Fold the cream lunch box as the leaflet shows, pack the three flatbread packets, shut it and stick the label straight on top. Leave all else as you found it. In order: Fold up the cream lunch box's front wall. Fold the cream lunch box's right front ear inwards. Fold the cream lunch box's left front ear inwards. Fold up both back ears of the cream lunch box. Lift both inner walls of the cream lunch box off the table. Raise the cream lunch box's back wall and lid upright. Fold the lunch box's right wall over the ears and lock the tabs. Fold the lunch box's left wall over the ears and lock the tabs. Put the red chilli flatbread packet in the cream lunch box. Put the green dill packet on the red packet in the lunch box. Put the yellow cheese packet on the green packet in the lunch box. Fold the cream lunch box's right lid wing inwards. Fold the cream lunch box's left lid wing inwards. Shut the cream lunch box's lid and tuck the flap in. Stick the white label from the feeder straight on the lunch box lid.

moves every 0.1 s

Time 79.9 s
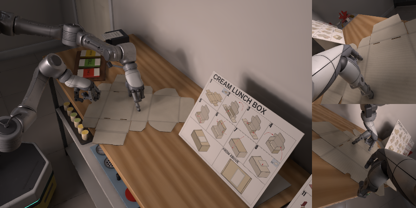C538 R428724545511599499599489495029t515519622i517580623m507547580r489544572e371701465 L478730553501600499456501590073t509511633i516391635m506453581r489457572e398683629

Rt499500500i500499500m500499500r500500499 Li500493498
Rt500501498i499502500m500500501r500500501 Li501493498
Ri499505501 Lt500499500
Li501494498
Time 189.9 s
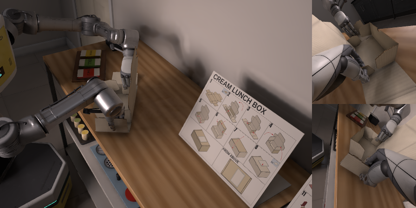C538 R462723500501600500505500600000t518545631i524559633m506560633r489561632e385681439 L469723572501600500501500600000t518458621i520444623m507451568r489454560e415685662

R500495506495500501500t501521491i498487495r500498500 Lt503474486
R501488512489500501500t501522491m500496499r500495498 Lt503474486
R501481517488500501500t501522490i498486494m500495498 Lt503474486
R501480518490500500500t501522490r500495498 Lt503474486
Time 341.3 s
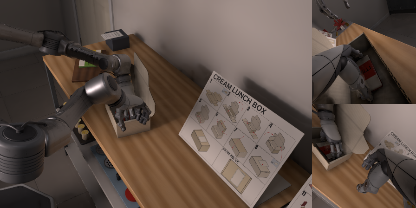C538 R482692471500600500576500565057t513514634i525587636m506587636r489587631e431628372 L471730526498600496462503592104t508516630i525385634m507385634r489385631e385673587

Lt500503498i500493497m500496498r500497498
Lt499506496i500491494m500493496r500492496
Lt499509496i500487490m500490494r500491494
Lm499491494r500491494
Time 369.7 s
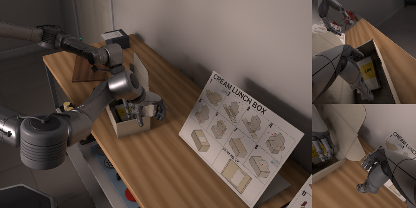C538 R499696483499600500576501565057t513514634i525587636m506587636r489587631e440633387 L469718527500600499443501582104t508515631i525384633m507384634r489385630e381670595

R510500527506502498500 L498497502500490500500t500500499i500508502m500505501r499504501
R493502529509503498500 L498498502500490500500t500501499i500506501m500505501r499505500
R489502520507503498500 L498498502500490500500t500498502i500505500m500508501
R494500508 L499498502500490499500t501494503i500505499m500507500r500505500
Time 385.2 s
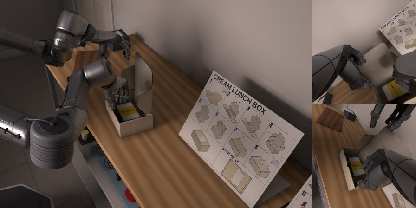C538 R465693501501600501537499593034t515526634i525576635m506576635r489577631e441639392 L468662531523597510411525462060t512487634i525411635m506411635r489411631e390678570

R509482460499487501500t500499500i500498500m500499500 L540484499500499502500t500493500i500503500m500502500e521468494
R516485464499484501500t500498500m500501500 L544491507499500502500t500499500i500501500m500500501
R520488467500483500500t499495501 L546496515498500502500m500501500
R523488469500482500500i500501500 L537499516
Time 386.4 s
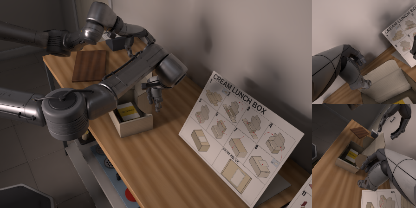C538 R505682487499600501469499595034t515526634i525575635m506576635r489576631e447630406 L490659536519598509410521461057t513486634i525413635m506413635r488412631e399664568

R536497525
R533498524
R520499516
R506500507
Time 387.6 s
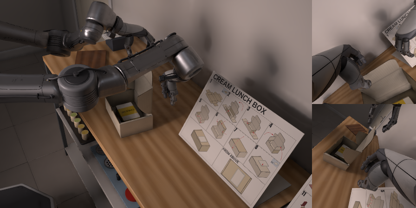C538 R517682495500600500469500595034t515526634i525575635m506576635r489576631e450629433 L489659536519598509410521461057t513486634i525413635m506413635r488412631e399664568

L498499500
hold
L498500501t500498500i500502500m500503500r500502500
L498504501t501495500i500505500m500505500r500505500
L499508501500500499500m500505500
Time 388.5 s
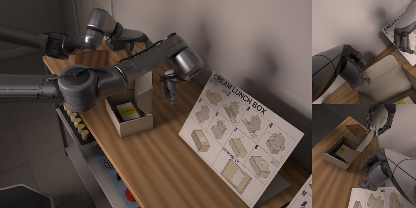C538 R517682495500600500469500595034t515526634i525575635m506576635r489576631e450629433 L489665537521597510411523461040t514479634i525422635m506422635r488421631e397668568

L499510501500500498500t500497500i500505500m500505500r500505500
L499509501t500497500i500505500m500505500r500505500
L498505501t501497500i500505500m500505500r500505500
Lt501496500i500505500m500505500r500505500
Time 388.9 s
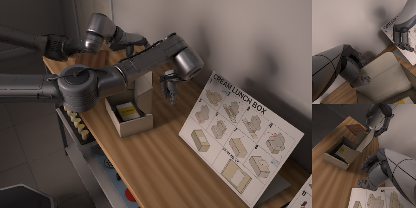C538 R517682495500600500469500595034t515526634i525575635m506576635r489576631e450629433 L489668537522597510411524461031t514475634i525428635m506428635r488427631e395670569

Li500505500m500505500r500505500
Lt501496500i500505500m500505500r500505500
Li500505500m500505500r500505500
Lt501496501i500505500m500505500r500505500
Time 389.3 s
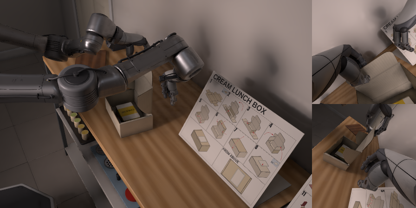C538 R517682495500600500469500595034t515526634i525575635m506576635r489576631e450629433 L489668537522597510411524461021t515471634i525434635m506435636r488433631e395670569

Li500505500m500505500r500505500
Lt501496500i500505500m500505500r500505500
Lt501494500i500505500m500505500r500505500
L499498500t501494500i500505500m500505500r500505500
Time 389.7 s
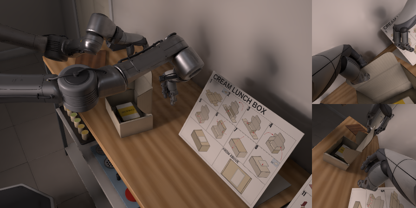C538 R517682495500600500469500595034t515526634i525575635m506576635r489576631e450629433 L489668537522597510411524461009t516466634i525440636m506441636r489439631e395670569

Lt501495500i500506500m500505500r500505500
Lt501495500r500504500
Lt501495500r500503500
L498499500t500498500
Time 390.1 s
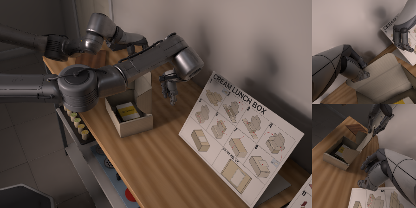C538 R517682495500600500469500595034t515526634i525575635m506576635r489576631e450629433 L489668537522597510411524461001t516462635i525444636m506444636r488444632e395670569

L494500499502500495500t501493497i499505498m500503498r500505500e496504505
L488501496505500489500t501487495i498509496m500505497r500503499e490512509
L484502495507500485500t502482493i498510496m500506497r500504498e486518510
L483503495507500484500t502483494m500504498r500505498e485520509
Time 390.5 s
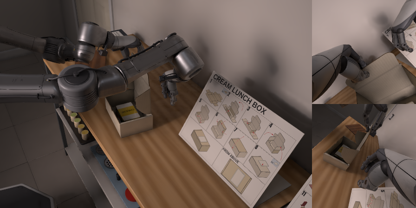C538 R517682495500600500469500595034t515526634i525575635m506576635r489576631e450629433 L486668535537591517416541464000t517461634i525446635m507445635r488445632e392675572

L484505495506500484500t501483494r500504498e484519508
L484506494506500484500t501484494e484518508
L485509495507499484500t501484494m499505498r501505498e484517507
L487512495507499485500t501484494r501504498
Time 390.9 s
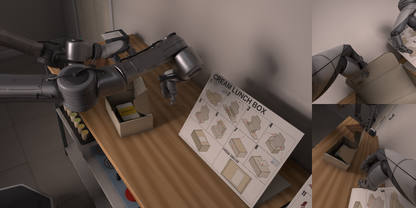C538 R516682495500600500469500595034t515526634i525575635m506576635r489576631e450629433 L480669533557578526429563469000t517460634i525446635m506445635r488444632e385682575

R492500514 L488515496507500485500t501484495
R485501534 L489518497506500485500t501485495r500505498
R480502547500499500500 L491522498506500485500t501485495r500504498
R479502550e498501526 L493526499507500485500t501486495
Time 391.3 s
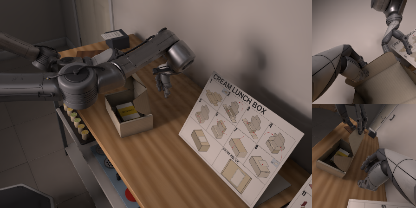C538 R510683509500600500468500595034t515526634i525575635m506576635r489576631e450630438 L476673531573560532445580476000t517458633i526444636m506444636r489444632e378689577

R479502550e497500526 L495529499507500485500t501486495
R478500549e496501526 L497529500506500485500t501485495r500503499
R474499541e497503515 L498522500504500490500t501484494m500506497r500502499
R471499532e499503505 L499512501502500496500t502483494r500501500
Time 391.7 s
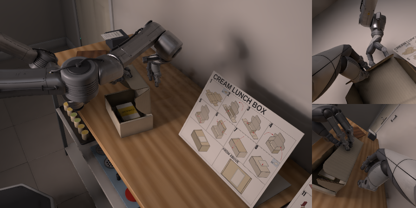C538 R501683528500600500468500595034t515526634i525575635m506576635r489576631e449630446 L475681530583543536461590483001t517461634i526444636m506443636r489445632e373693579

R478500519 L500507501t502483494
R490500508 Lt502483494
R498500501 Lt502483494
hold
hold
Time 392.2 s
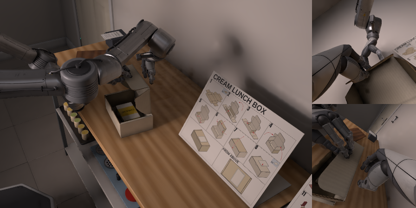C538 R497684532500600500468500595034t515526634i525575635m506576635r489576631e449631445 L474681530583542536462591483001t517460634i526444636m507442636r489444632e373693579

hold
hold
R501500499
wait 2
R499499500 L501505501t503483494
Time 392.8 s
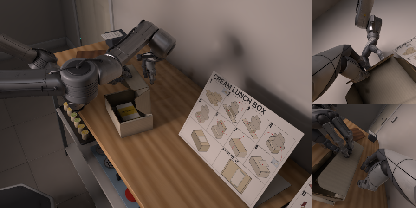C538 R497684532500600500468500595034t515526634i525575635m506576635r489576631e449631445 L474681530583542537462591483001t517460634i526444636m507442636r489444632e373693579

R496499499 L498507497498500504500t501492497i498505498m500504498r500501500
R494499498 L495509494497500506500t500501500i500499500m500501500r500499500
R493500497 L495510494497500508500m500500499
R494500496 L497509496498500508500m500501500
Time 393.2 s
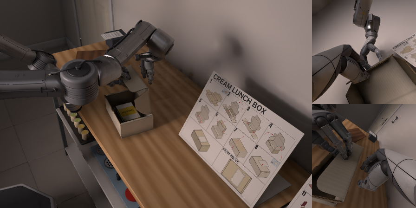C538 R495684531500600500468500595034t515526634i525575635m506576635r489576631e449631443 L473683529581547536457588481009t516465635i526440637m507438637r489442632e372695577

R494499496 L498508497498500507500t500497499i500502499m500502499r500500499
R494499497 L497509498497500506500i500502499e500501499
R494500498 L497509498497500506500t500499499i499499499m499501498r500496499
R494500498 L497509498497500507500t501496498i498501498m499504497
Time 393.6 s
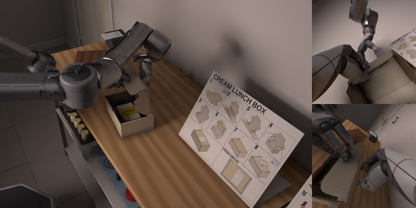C538 R493684530500600500468500595034t515526634i525575635m506576635r489576631e449631439 L471686528577553534451585478016t515468635i527438637m507433638r489442631e371695577

R493500497 L496509498497500507500t500499498i498496498m499501496r500493500
R491501496 L493510498497500507500t501497498i498497497m500504496
R491501496 L492511497497500507500t500500498i498495497m500503496r500493500
R491501496 L492511497497500507500t500503500i499495499m500501498r500494500
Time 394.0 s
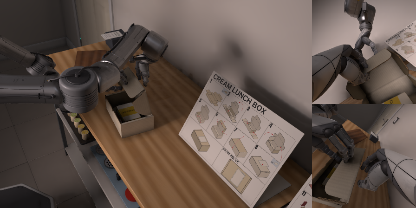C538 R490684529500600500468500595034t515526634i525575635m506576635r489576631e450632435 L468689526572561532444579476017t516466633i524434634m506432634r489434631e370697575

R491500497 L492510498497500506500t499508501i500493501m500496498r500492500
R492501497 L492509498498500506500t499508501i501495502m500494499r500494500
R492501497e500500496 L493510499498500506500t498509501i501493502m500491500r500492500
R491502497e500500496 L493510498497500506500t499505500i501497501m500495502r500496500
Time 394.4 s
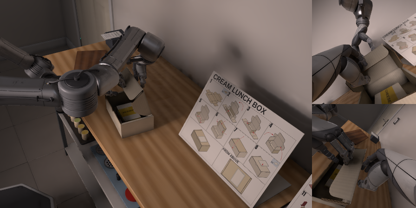C538 R487685527500600500468500595034t515526634i524575635m506576635r489576631e450632432 L465693525567568529438573473034t514475634i525425635m506426633r489425631e368700574

R489503496i501501500e500501494 L492510497497499507500t499506500i500494500m500494502r500494500
R487504495 L490511496497499508500t500503500m500498502r500498500
R487505494 L490512496497500509500t499505500i500493500m500495501r500495500
R487506495 L491512497497500508500t500503500i500495500m500498500r500498500
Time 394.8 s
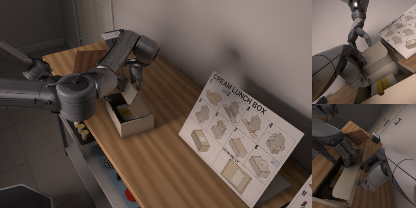C538 R483687525500600500468500595034t515526634i525575635m506576635r489576631e450633427 L461698523560576526430565470045t513481634i525419635m506420635r488420631e366702572

R487507495 L491511498496500508500t499505500i500493500m500495500r500495500e498503497
R487508495 L492510498497500507500t500503500i500494500m500497500e499503498
R487509496 L492509497497500506500t500501500e498503497
R487509496 L492509497498499506500t500499500i500495500
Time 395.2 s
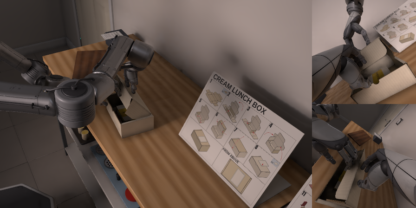C538 R478690523500600500468500595034t515526634i525575635m506576635r489576631e449634423 L457703522552582523424557467053t513485634i525415635m506417635r488416631e365704571

R488510495 L492509498498500506500t500498500
R488511496 L493509498498500506500i500498500m500497500
R490511496 L494508499498500505500i500502500
R491510497i501502501 L495506499498500504500i500504500m500495501
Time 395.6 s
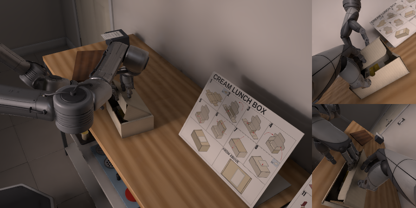C538 R474694522500600500468500595034t515526634i524575635m506576635r489576631e449637419 L454707520545587520420550466051t513483634i525412635m506420634r488416631e363705569

R494506498 L497503500m500493501
Lm500492502
Ri502502501 Lm500490502
hold
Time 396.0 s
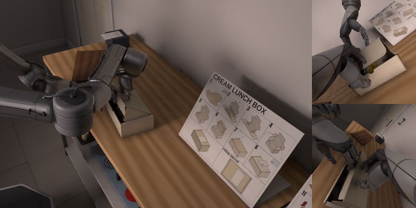C538 R473695521500600501468499595034t515526634i524575636m506576635r489576631e449637418 L453709520544588520419548465049t513483634i525415635m506420635r488416631e362706568

R497502500 Lm501489501
R497506499 L501501501499500501500m501489501
R496510497499501500500 L501503501498501503500m501488501
R495512497 L499503500498501503500m500488501
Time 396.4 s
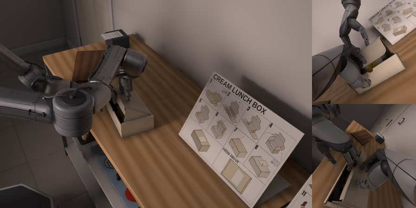C538 R473697521500600501469499595034t515526634i525575636m506576635r489576631e448638418 L453710520542589518418545465050t513483634i525415635m507419635r488416631e362706568

R494512497i502503500 L498501499499501502500m500487501
R494510498 L499499499
Lm501486501
Lm501485501
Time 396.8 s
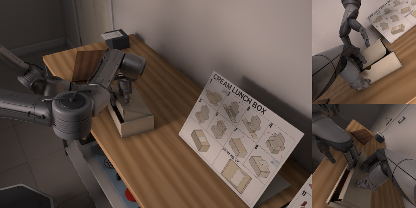C538 R472699520500600501470499595034t515526634i525576635m506576635r489576631e448639417 L452711519540590517417544465050t513483634i525415635m506419635r488415631e361707568

hold
R496505499 Lm501484500
R496508499 L501497501500501501500m501483500
R495511499e500503503 L499497501500501502500
R495513498e500503503 L498497501499501502500m501483501
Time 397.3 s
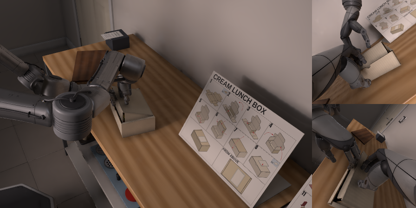C538 R472701520500600501470499595034t515526634i525577635m506576635r489576631e448640417 L451711519539591517416542465054t513483634i525415635m507411635r488415631e361707568

R495511498 L498498500
Ri501500500 L498499500500500501500m500497500
Lm500500501
R499500500i500499500 Lm499503500
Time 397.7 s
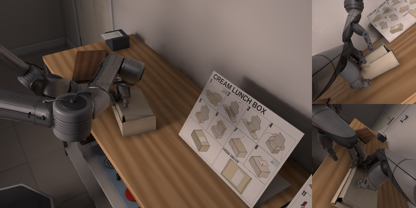C538 R471704520500600500469500595035t515526634i527577636m506576635r489576631e448641417 L451711519538591516416541465056t513483634i525415635m507405636r488415631e361707568

L499499500m499505500
Ri499498500 Lm499507500
Lm500507500
Ri499498500 Lm500506499
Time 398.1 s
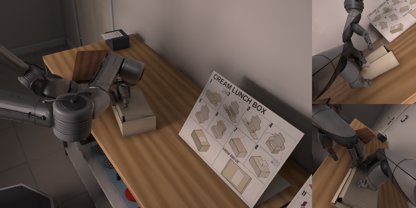C538 R471704520500600500469500595034t515526634i526576636m506576635r489576631e448641417 L451711519537591516416541465052t513483634i525415635m506413636r488415631e361707567

hold
Ri499499500
Ri499499500
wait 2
R501503504500503500500
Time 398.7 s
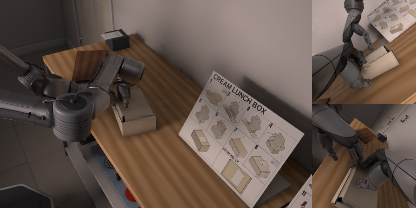C538 R471704520500600500470500595034t515526634i525575636m506576635r489576631e448641417 L451711519537591516416541465051t513483634i525415635m506416635r488415631e361707567

R502506508500505500500 L498499499
R501509507500505500500 L491498499
R500511504500503499500 L484496499e495502503
R499512502500502499500i500502500 L480495499e494502504
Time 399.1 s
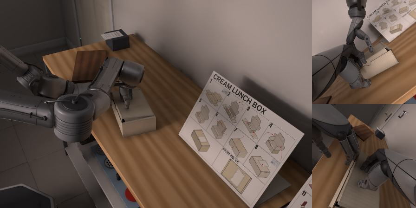C538 R472708522500600500475500597033t515526634i524574635m506576635r489576631e448643418 L447710518538591516416541465051t513483634i525415635m506416635r488415631e360708568

R498511501 L481495499e494503503
R498510500 L488496500
R498509500i501503500
hold
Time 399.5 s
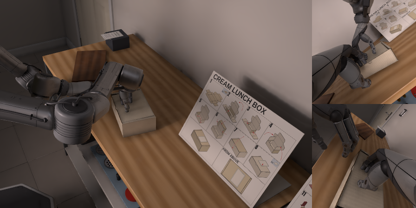C538 R472712522500600500476500597034t514526634i525576635m506575635r489576631e447645419 L443709518538591516416541465051t513483634i525415635m506416635r488415631e358709568

R499502500i500501500 L499500500
Ri500499500
hold
R500499498m501500501 L500498504499501500500
R502486490 L502490521499505502500
R506471481501501501500t500501500i500499500r500498500 L505481540499509504500
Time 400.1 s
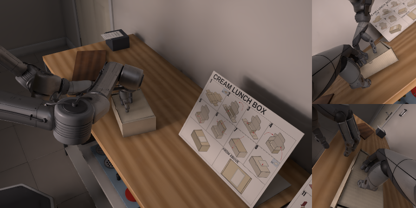C538 R472710520500600500476500597034t515526634i525576635m507576636r489576631e447644417 L443708521537592514414540467051t513483634i525415635m506416635r488415631e357708572

R514467476504502501500t501504500i500496500m500495499r500495500 L507476550499511504500e494479551
R521473474507502501500t501508500i500492500m499492499r500491500 L509477551499510502500e491475553
R529480473510503502500t502510500i500490500m499489499r500495500 L512482551499509500500
R534485473512504503500t500506499i499497500m500498500r500496500 L515486551500508498500
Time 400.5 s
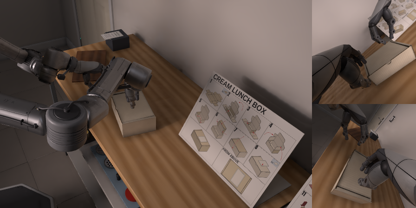C538 R481699510499600510479490597019t516533634i525568635m506568635r489568631e446641406 L447699542535593508409536480051t513483634i525415635m506416635r488415631e353698592

R536488472512505503500t502521493i498489496m500494498r500496500 L517489552500508496500
R534488474512504502500t500499500i500498500m500499500e496508491 L516490552500507496500t500499500i500502500m500501500r500502500
R521492484508503501500t499498502i501498501m500497501 L511491552500505496500t501496500i500505500m500504500r500505500
Rt498492503i501504502m500501501 L506492552501504495500r500505500e475479530
